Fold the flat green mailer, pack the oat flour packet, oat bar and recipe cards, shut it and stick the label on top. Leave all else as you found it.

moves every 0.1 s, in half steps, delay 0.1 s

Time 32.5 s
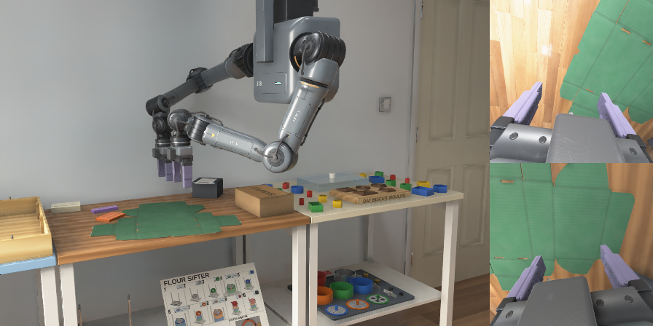C509 R417590735500600500455500590094e449492794 L445580656500600500455500589094e526553627

hold
R519494516500504500500
R550486542500508500500
R569480560500512500500
R574478562500514500500
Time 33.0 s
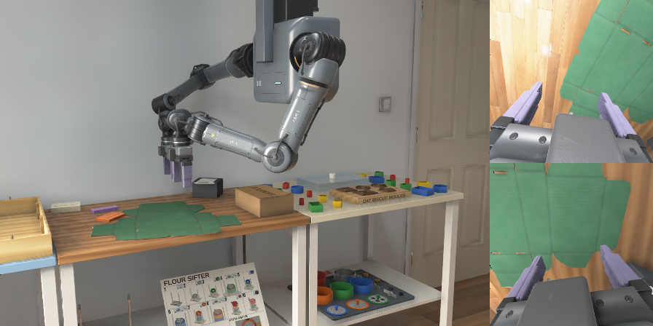C509 R428587745500600500462500592094e456484801 L445580656500600500455500590094e526553627

R573478560500514500500
R573478560500512500500
R571478560500512498500
R571478560498512498500
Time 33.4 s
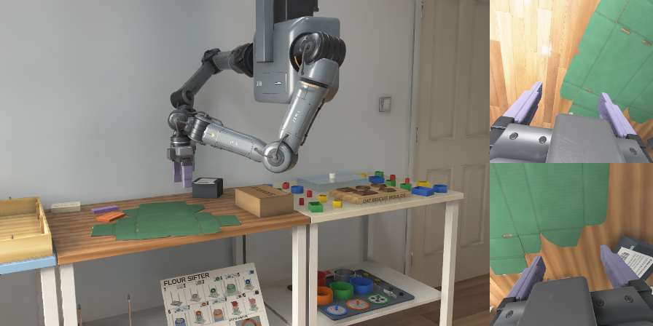C509 R444582758500600500471500596094e468467808 L445580656500600500455500590094e526553627

R571478560498512500500e563414513
R572480562500514500500e561422505
R571480560500514500500e562424499
R573478560500512500500
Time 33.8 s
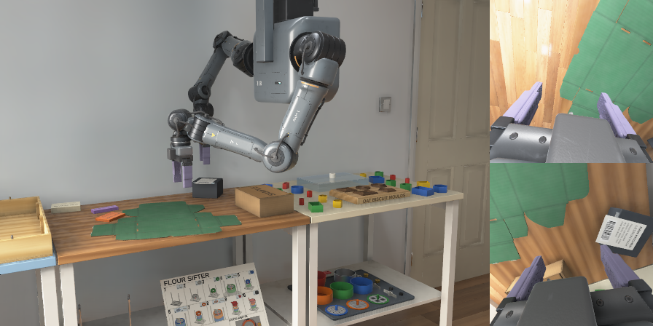C509 R460577771500600500481500598094e481449810 L445580656500600500455500590094e526553627

R573478560500512500500
R571478560500512500500
R552484544500510500500
R522494518
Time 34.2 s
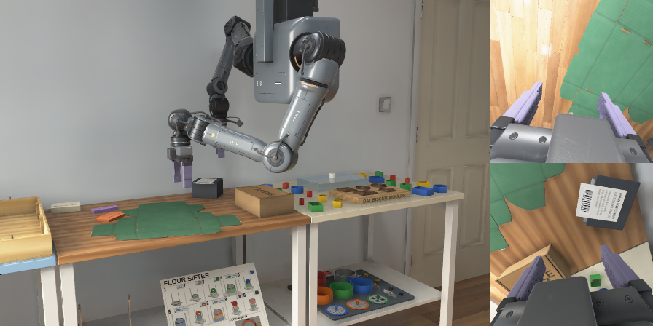C509 R473574782499600500489500599094e493435806 L445580656500600500455500590094e526553627

R504500504
hold
R500500500
hold
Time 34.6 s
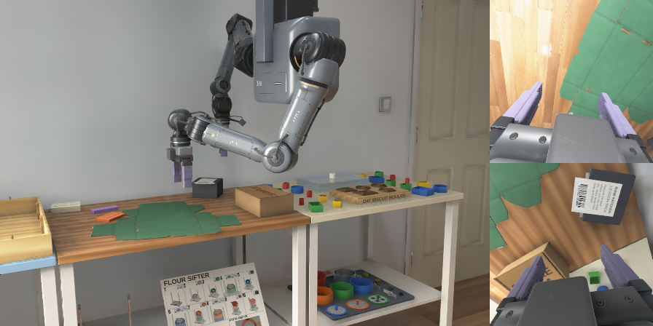C509 R473573782500600500489500599094e493435806 L445580656500600500455500590094e526553627

Le491496485
Le484494473
Le482494475
Le482492477
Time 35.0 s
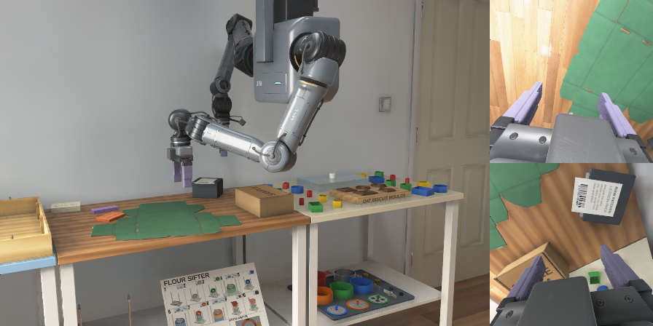C509 R473574782500600500489500599094e493435806 L445580656500600500455500590094e523552622

Le482490479
hold
hold
hold
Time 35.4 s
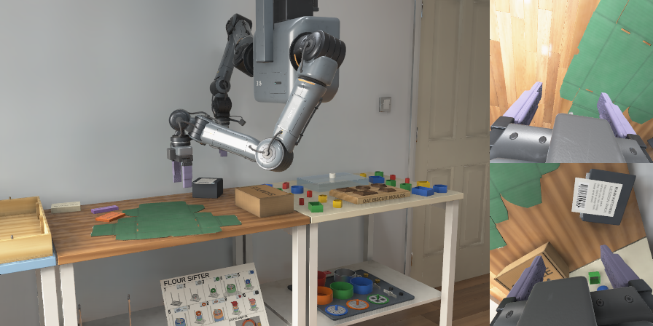C509 R473574782500600500489500599094e493435806 L445580656500600500455500590094e521551620

B501499498
B504497491
B509493479
B514488466
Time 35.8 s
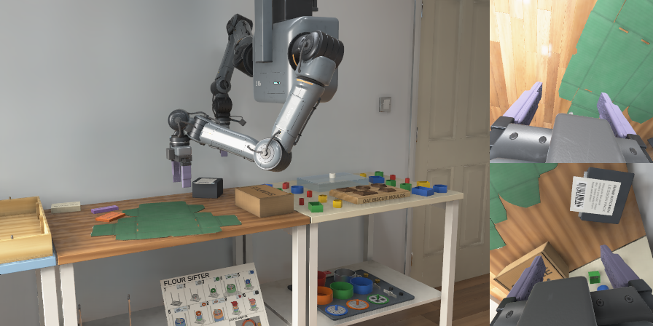C509 R475574786500600500493500600094e495435808 L441580660500600500459500591094e517551621

B518483454
B522479444
B525476437
B527474431
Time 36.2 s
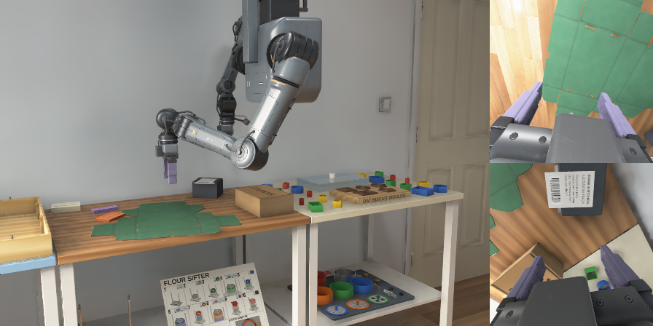C509 R480574798500600500509500600094e504435818 L428580679500600500474500597094e495551630

B528473427
B528472425
B528472427
B528473429
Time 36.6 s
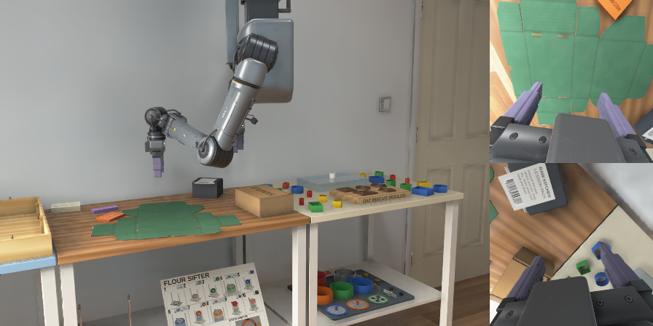C509 R492574815500600500531500595094e520435828 L414580711500600500496500600094e468551647

B526476434
B523478441
B519482450
B515486461
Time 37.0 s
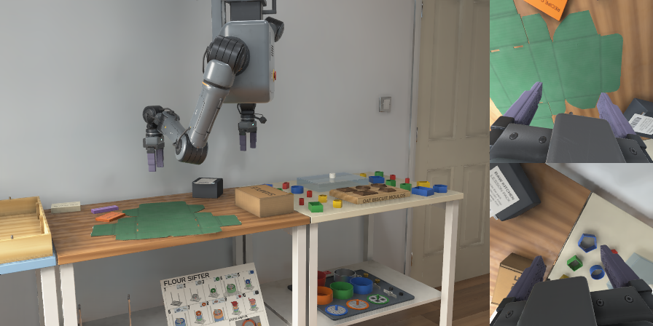C509 R504573826500600500548500588094e534435834 L408580739500600500515500599094e450551666

B511490473
B506494485
hold
hold
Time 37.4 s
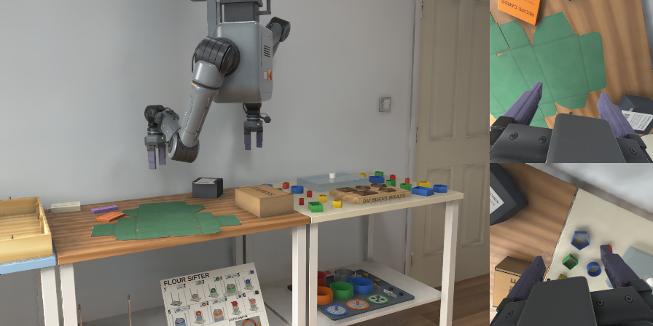C509 R508573829500600500553500585094e538435836 L407580747500600500520500598094e445551672

hold
hold
hold
hold
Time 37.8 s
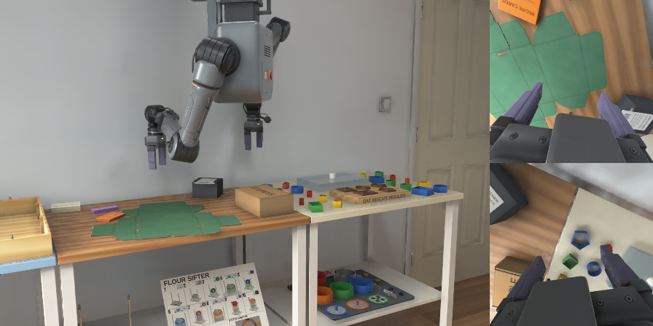C509 R508573829500600500553500585094e538435836 L407580747500600500520500598094e445551672

L466508469500474500500
L434516438500450500500
L420522427500442500500
L423524432500440500500
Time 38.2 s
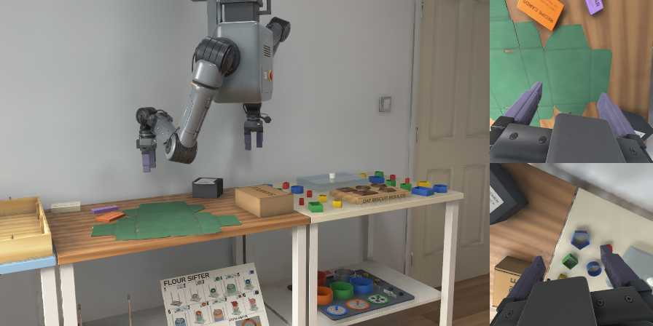C509 R508574829500600500553500585094e538435836 L396583736500600500490500599094e443551666

L424532437500440500500
L424540439499440501500
L425550447499440501500
L427556454500442500500
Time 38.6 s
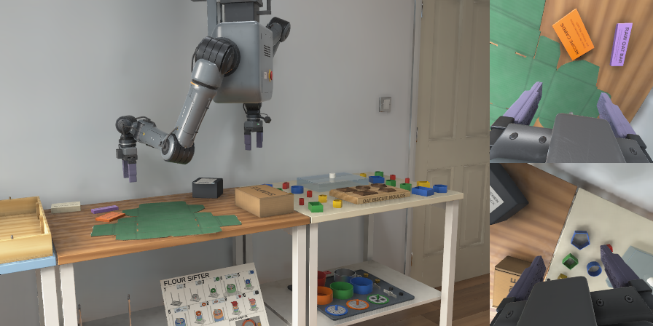C509 R508574829500600500553500585094e538435836 L379592723500600500446500584094e441550665

L432562459501442501500
L439570464500440503500
L456582476499442501500
L475586488499446501500
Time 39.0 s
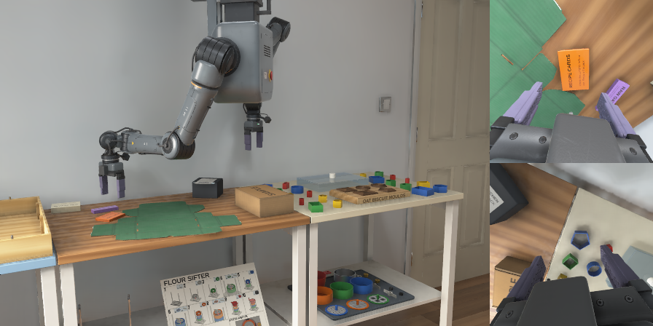C509 R508574829500600500553500585094e538435836 L365610714501600500412500547094e440547675

L492554497499466501500
L500518500
hold
hold
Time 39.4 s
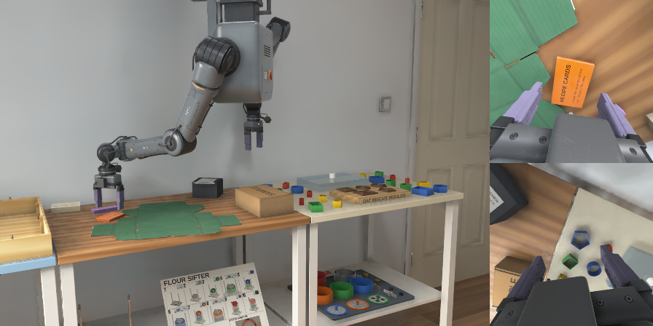C509 R508574829500600500553500585094e538435836 L365615714500600500408500538094e441546680

hold
Le506508486
Le508514476
Le508514476
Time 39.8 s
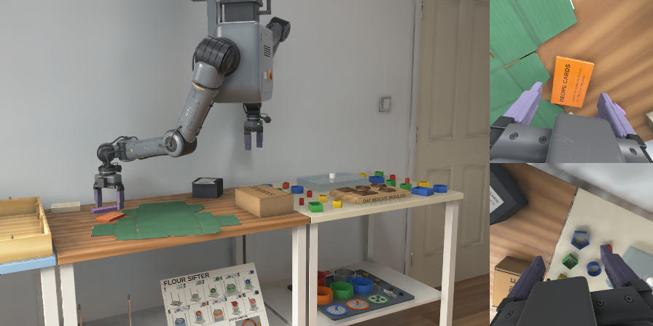C509 R508574829500600500553500585094e538435836 L365615714500600499408500539094e441547677

Le508510479
Le508508482
Le506508483
L500510500
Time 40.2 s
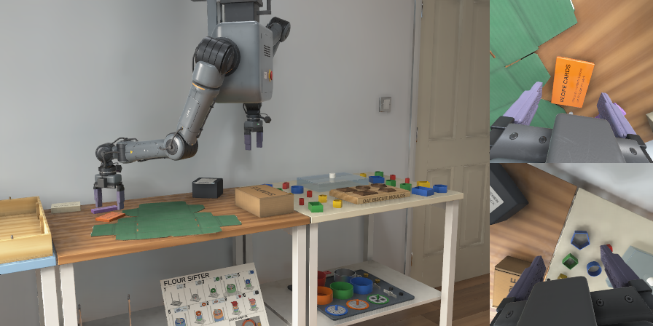C509 R508574829500600500553500585094e538435836 L365615714500600499408500539094e443549673

L500534497e504504496
L501550499503500500489e503500500
L503546497
L500528500
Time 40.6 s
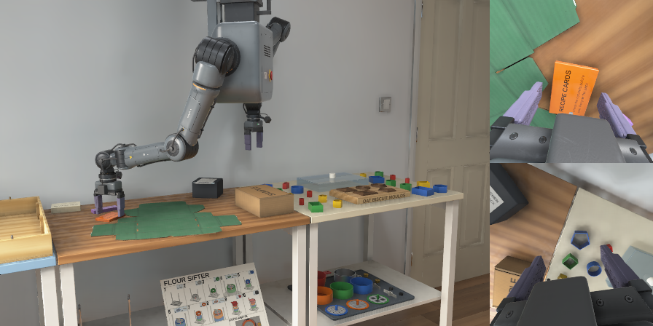C509 R508573829500600500553500585094e538435836 L365624714500600500408500539094e443549673

L500512500
L499506499500500503473
hold
L500506500501500501500
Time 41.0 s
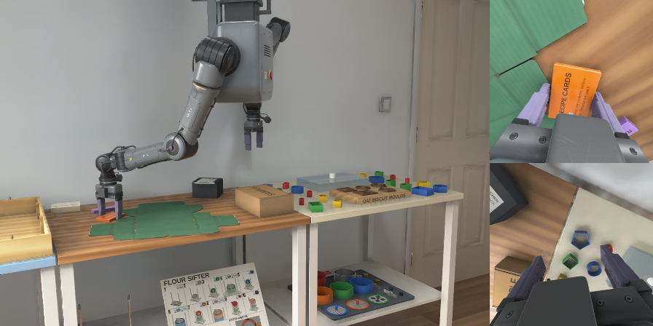C509 R508574829500600500553500585094e538435836 L365624714501600500408501539068e442549673

L500506500
hold
L500506500501500501497
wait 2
L488474490500492503500
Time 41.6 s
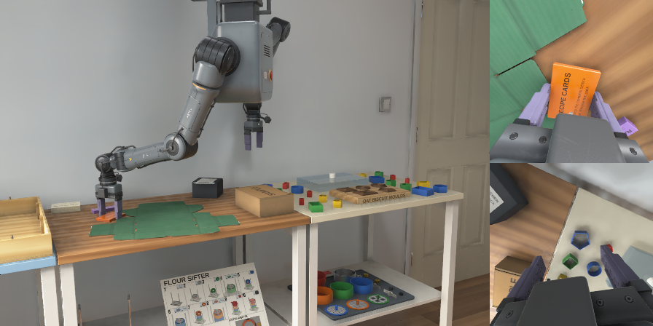C509 R508574829500600500553500585094e538435836 L365624714501600500408501539068e442549674

L471448475500482503500
L439452453501464501500
L419478434500448500500
L409490426500442500500
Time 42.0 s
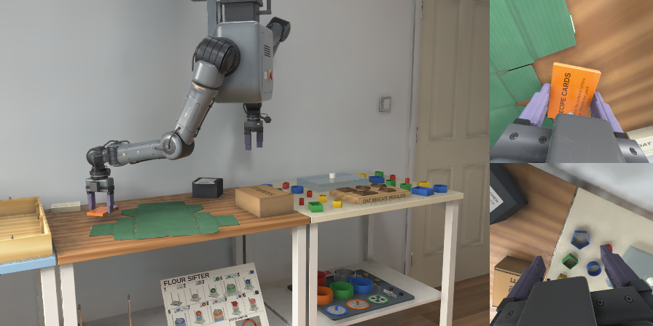C509 R508573829500600500553500585094e538435836 L354616704500600500401500514068e436546672

L413496428500446500500
L430516440500458500500
L449538457499470501500
L475544479499484501500
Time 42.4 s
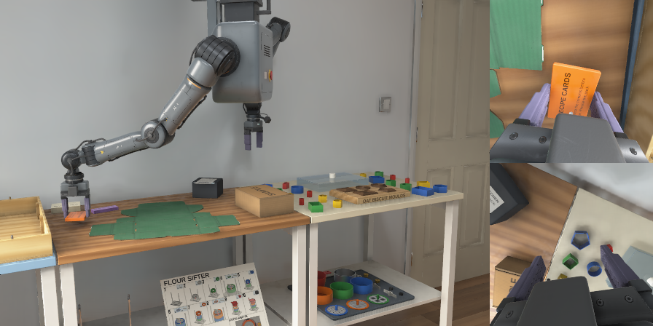C509 R508573829500600500553500585094e538435836 L337621690500600500402500479068e419534673

L493538496500496500515
L501522501500500500500
hold
L503504500
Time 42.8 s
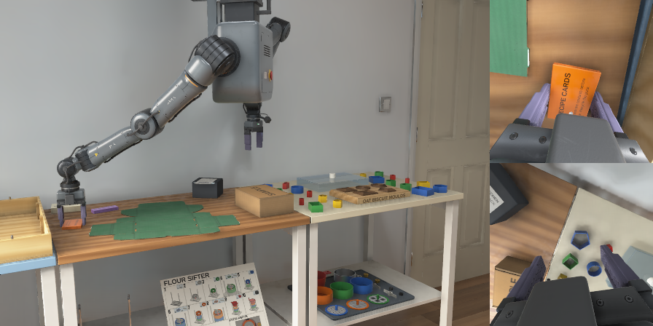C509 R508573829500600500553500585094e538435836 L337625690500600500403500478077e415529672

hold
L500502500
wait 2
R499498496 L500468500
R497498494 L500434500
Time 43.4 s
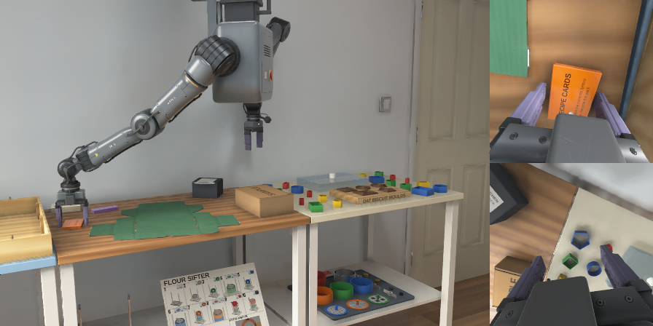C509 R508573829500600500553500585094e538435836 L337624690500600500402500478083e417531673

L501422501e537538493
L500422500
L501422499
L501426501
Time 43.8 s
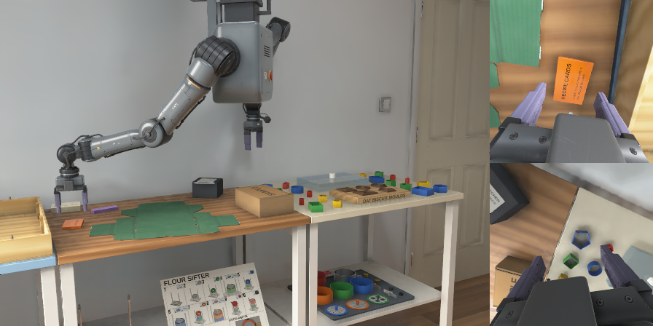C509 R508573828500600500553500585094e538435836 L337605690500600500402500478083e422538670

R500500500 L507454499
L513484496
hold
hold
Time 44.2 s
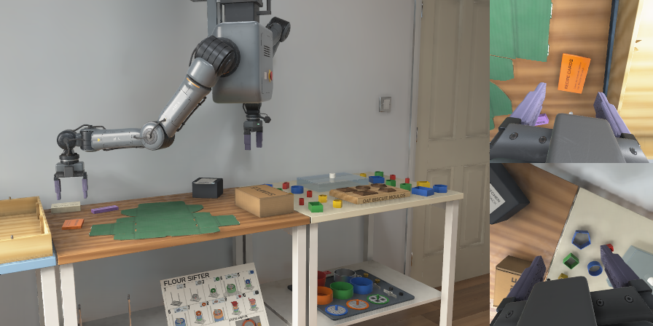C509 R508573828500600500553500585094e538435836 L339599690500600500402500478083e424540668

hold
L500500500
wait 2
L500500497
hold
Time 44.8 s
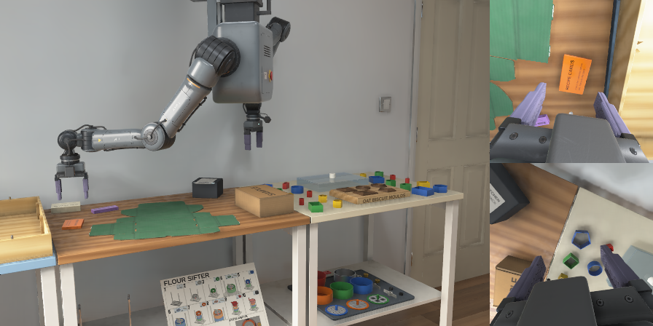C509 R508573828500600500553500585094e538435836 L339599690500600500402500478083e424540668

hold
hold
hold
R500492500e500492500 L500492500e503492500
R500482500e500480500 L500482500e503482500
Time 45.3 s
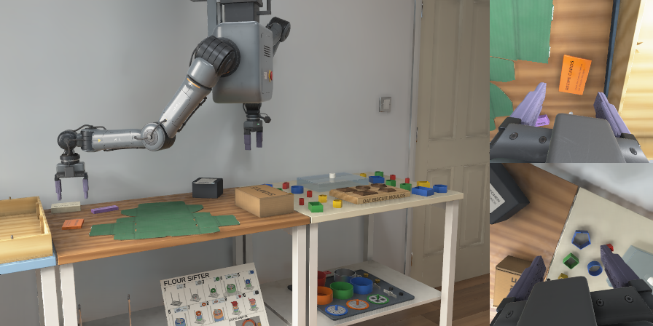C509 R508573828500600500553500585094e538434835 L339599689500600500402500478083e424539668

R500478500e499478501 L500478500e501478501
R500486500e499486501 L500488500e501486501
R500496500
hold
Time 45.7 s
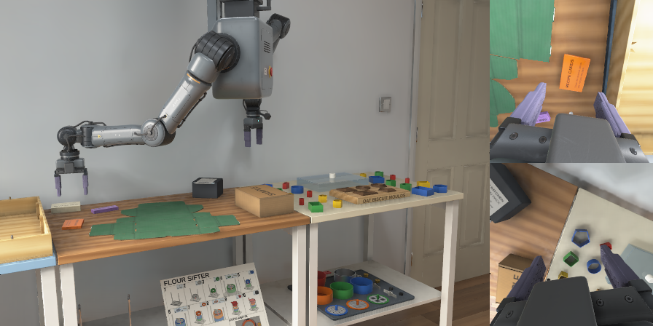C509 R508569828500600500553500585094e538431836 L339596689500600500402500478083e424536668

hold
hold
B495502498
B484505493
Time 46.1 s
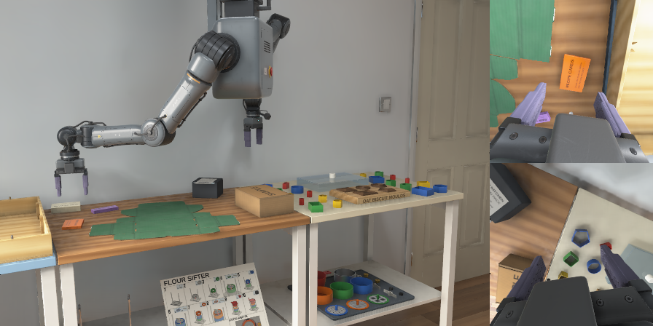C509 R509569828500600500553500585094e539431835 L339595690500600500402500478083e425536668

B471509487
B459513482
B450516478
B445518475
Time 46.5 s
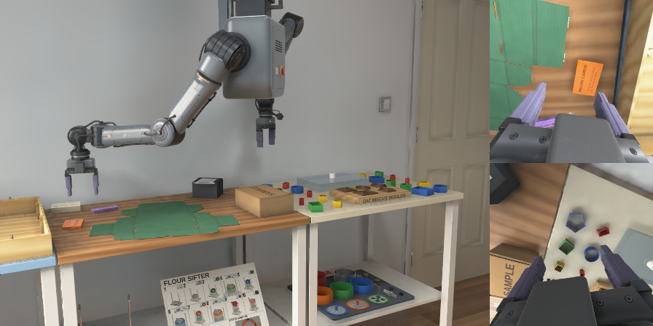C509 R534569817500600500558500582094e561431824 L356595689500600500401500484083e438536663

B444518474
B447518475
B453516479
B462512483
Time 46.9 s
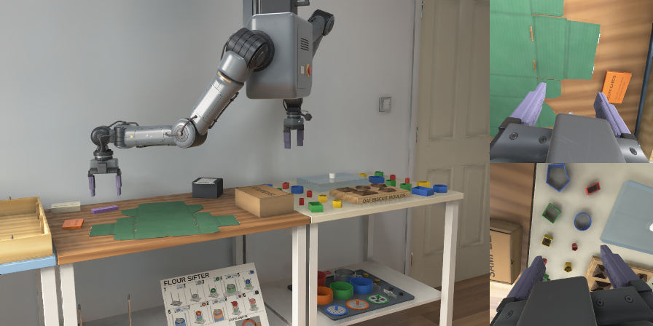C509 R560569803500600500563500578094e590431806 L374596687500600500400500491083e456536655

B474508488
B488504494
R496500502
hold
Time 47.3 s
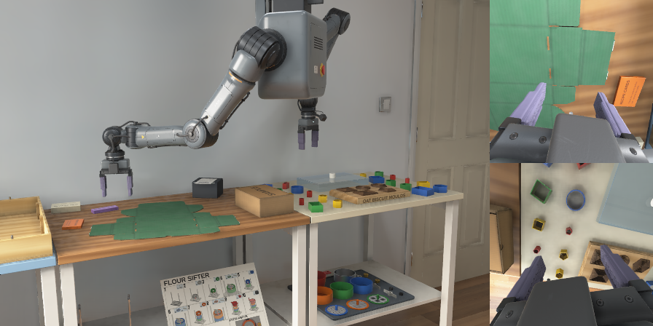C509 R568570798500600500565500576094e599431800 L380596686500600500400500493083e461536652

L499498502
hold
hold
hold
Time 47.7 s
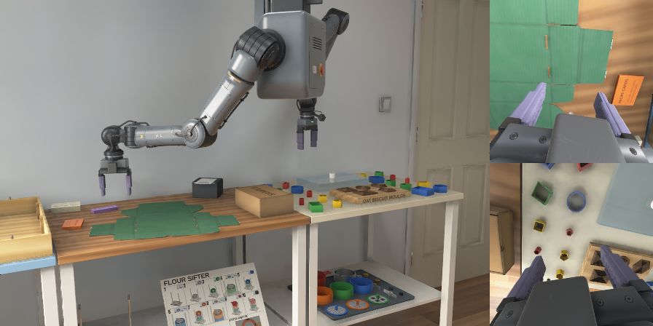C509 R568570798500600500565500576094e599431801 L380595686500600500400500493083e461536652

R451508497500500500460 L499500492498526499460
R400516495500500500460 L500498484498554496460
R379520491500500500460 L495496481497564495460
R383518494500498500460 L496496482497564495460
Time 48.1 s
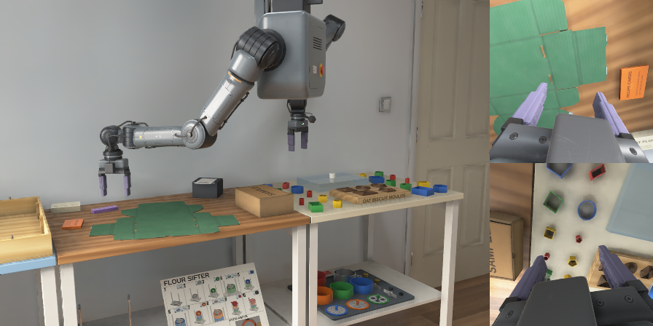C509 R547573797500600500565500576067e593442811 L379595683503600497405503531057e460536650

R384518495500488497460 L499500482497562495460
R384518492500476497460 L499498482497562495466
R385520491499468494470 L498498480497564495500
R390520487499464494500 L498498480497564495500
